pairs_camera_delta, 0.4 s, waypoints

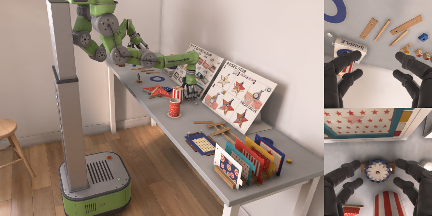R 172 -78 1845, -5 90 44, 40 42 -81, 56, tips 18 -36 147, 18 36 147, -18 36 146, -18 -36 147. L -153 -437 2177, 35 57 75, -77 -27 57, 56, tips 18 36 147, 18 -36 147, -18 -35 147, -18 36 147. Base. Camera 763, 4 -90 -44

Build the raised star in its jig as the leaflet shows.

R: position x=+0 y=+1 z=+1 rotation rx=+0.0 ry=+0.0 rz=-0.1 grip=-6 thumb thumb_x=+0 thumb_y=+5 thumb_z=+0 index index_x=+0 index_y=-5 index_z=+0 middle middle_x=+0 middle_y=-5 middle_z=+0 ring ring_x=+0 ring_y=+5 ring_z=+0 | L: position x=+0 y=+0 z=+0 grip=+1 index index_x=+0 index_y=+0 index_z=+0 middle middle_x=+0 middle_y=+1 middle_z=+0 ring ring_x=+0 ring_y=+0 ring_z=+0 | base forward=+0 left=+0 turn_left=+0.0
